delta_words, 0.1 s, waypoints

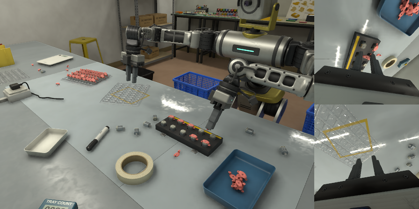R -128 375 936, -12 98 -13, 73 0 -68, 31. L 175 414 602, -39 88 -26, -46 -43 -77, 23. Base. Camera 486, -1 48 88, 100 2 0

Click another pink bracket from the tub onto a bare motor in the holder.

R right 0 tipaway 0 L left 45 up 2 away 7 tipaway 13 ccw 36 tipleft 8 close 23 B500500500
